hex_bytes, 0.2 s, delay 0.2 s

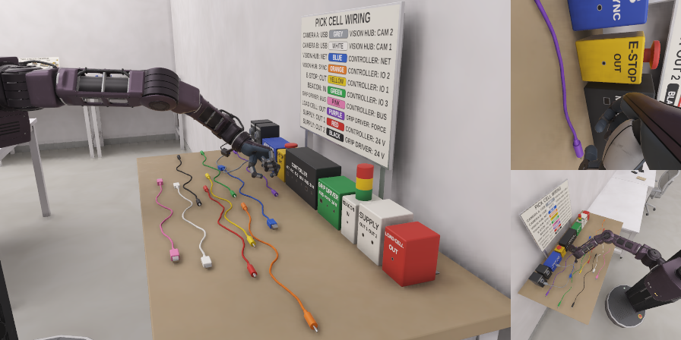R 25 379 1127, 19 72 -66, 96 0 27, 11, tips 14 23 90, 15 56 92, 5 37 62, -8 34 56, -18 33 50. Base. Camera 417, -1 30 95, 100 2 0

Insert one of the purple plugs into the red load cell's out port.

7F58228A9800800800DCD800800800800800800800800800800800800800800800800800800
